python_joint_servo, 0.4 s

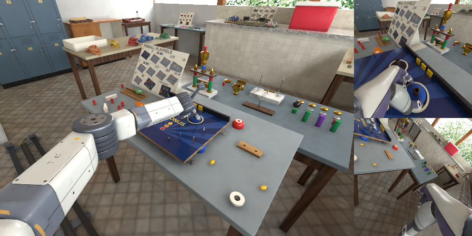R joints -34 69 65 128 84 -88 14, 374 -439 1005, 0 0 -100, 100 10 0, 72, tips 15 -12 123, 15 106 124, 6 44 75, -10 41 66, -21 39 60. L joints 79 18 -87 50 45 -50 111, 832 147 861, 42 -44 -80, -65 -75 7, 30, tips 16 -14 124, 15 -73 125, 6 -46 63, -10 -43 55, -22 -42 50. Torso joints 614. Base. Head 17 35. Camera 133 25 1342, 78 23 -58, 29 -96 0
right.servo_j([-0.586, 1.201, 1.129, 2.239, 1.458, -1.529, 0.250])
right.gripper.move(0.072)
right.move_thumb(0.015, -0.012, 0.123)
right.move_index(0.015, 0.106, 0.124)
right.move_middle(0.006, 0.044, 0.075)
right.move_ring(-0.010, 0.041, 0.066)
right.move_little(-0.021, 0.039, 0.060)
left.servo_j([1.387, 0.314, -1.520, 0.865, 0.787, -0.877, 1.934])
left.gripper.move(0.030)
left.move_thumb(0.016, -0.014, 0.124)
left.move_index(0.015, -0.073, 0.125)
left.move_middle(0.006, -0.046, 0.063)
left.move_ring(-0.010, -0.043, 0.055)
left.move_little(-0.022, -0.042, 0.050)
torso.move(0.614)
base.move(0.000, 0.000, 0.000)
head.move(0.290, 0.614)

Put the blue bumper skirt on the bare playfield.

right.servo_j([-0.586, 1.205, 1.126, 2.237, 1.458, -1.526, 0.251])
right.gripper.move(0.071)
right.move_index(0.016, 0.106, 0.124)
right.move_middle(0.006, 0.043, 0.075)
left.servo_j([1.383, 0.306, -1.523, 0.851, 0.783, -0.872, 1.933])
left.gripper.move(0.041)
left.move_thumb(0.015, -0.007, 0.124)
left.move_index(0.015, -0.087, 0.125)
left.move_middle(0.006, -0.044, 0.070)
left.move_ring(-0.010, -0.041, 0.064)
left.move_little(-0.021, -0.040, 0.057)
